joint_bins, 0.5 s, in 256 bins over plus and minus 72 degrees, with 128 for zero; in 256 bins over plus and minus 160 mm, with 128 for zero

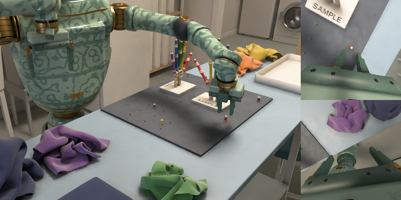R joints 126 44 -89 126 -104 115 -135, 381 -156 1040, 0 0 -100, 0 -100 0, 110. L joints 102 30 -104 47 -130 113 -80, 631 375 866, -15 28 -95, 87 49 1, 32. Torso joints 242. Base. Camera 1333 -437 1391, -75 51 -43, 56 83 2

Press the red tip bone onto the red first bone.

128 128 128 128 128 128 128 255 128 128 127 128 127 129 129 74 128 128 128 128
